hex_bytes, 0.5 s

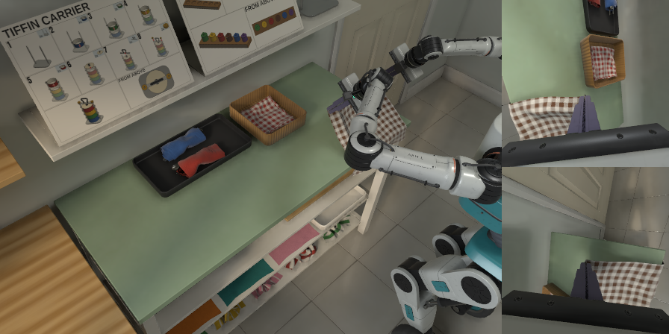R 497 1006 1375, -39 81 45, 53 59 -61, 2. L 292 1006 1199, -39 81 44, -53 -59 61, 2. Base. Camera 1942, 0 74 67, 100 0 0

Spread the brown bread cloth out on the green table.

8057A99B0825800801FE480085799D7B97FB817FFF800800800
